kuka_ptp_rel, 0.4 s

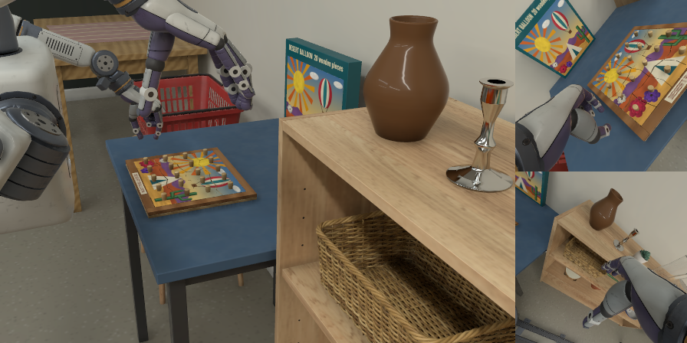R joints 51 132 -3 130 131 -75 27, 278 -333 419, 0 0 -100, 100 0 0, 96, tips 15 -12 123, 21 106 124, 4 106 125, -13 107 122, -28 104 102. L joints 55 112 -79 118 108 -30 -26, 364 482 76, 0 0 -100, -93 36 0, 15, tips 15 -26 124, 15 -68 125, 6 -44 74, -10 -40 66, -21 -39 60. Torso joints 599. Camera 108 -967 624, 34 84 -42, 93 -37 0

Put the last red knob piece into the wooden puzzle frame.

R: PTP_REL {A1 0.15, A2 -0.02, A3 -0.10, A4 0.02, A5 0.00, A6 -0.05, A7 -0.04}
L: PTP_REL {A1 7.88, A2 -9.58, A3 1.71, A4 -24.64, A5 15.97, A6 -25.71, A7 -33.00}
